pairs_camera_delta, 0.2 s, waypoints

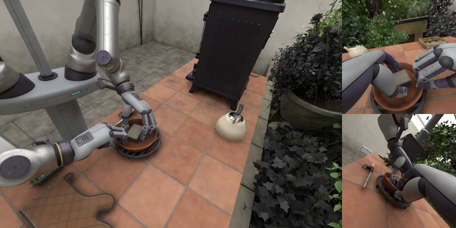R -185 95 525, 35 37 86, 65 -76 7, 1, tips 16 46 136, 24 63 138, 5 63 137, -13 68 133. L -130 70 553, -14 97 22, -94 -20 28, 54, tips 17 -17 137, 26 -87 138, 5 -87 138, -15 -90 134. Camera 478, 10 -74 -66

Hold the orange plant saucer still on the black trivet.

R: position x=+0 y=+0 z=+0 rotation rx=+0.1 ry=+0.0 rz=+0.0 grip=-1 thumb thumb_x=+0 thumb_y=+13 thumb_z=-5 index index_x=-1 index_y=-10 index_z=-4 middle middle_x=+0 middle_y=-3 middle_z=-2 ring ring_x=+0 ring_y=-3 ring_z=-1 | L: position x=-1 y=-1 z=-1 rotation rx=+0.0 ry=-0.1 rz=+0.1 grip=+1 thumb thumb_x=+0 thumb_y=+0 thumb_z=+0 index index_x=+0 index_y=-1 index_z=-1 middle middle_x=+0 middle_y=+0 middle_z=+0 ring ring_x=+0 ring_y=+4 ring_z=-1
